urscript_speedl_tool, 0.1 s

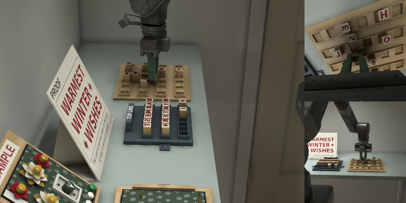R 8 561 1329, 0 100 0, 25 0 97, 17. Base. Camera 597, 0 44 90, 100 -1 0

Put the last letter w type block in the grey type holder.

speedl(in_tool([0.008, 0.002, -0.061, 0.00, 0.00, 0.00]), a=5)
rq_move(232)
set_base([0.000, 0.000, 0.00])
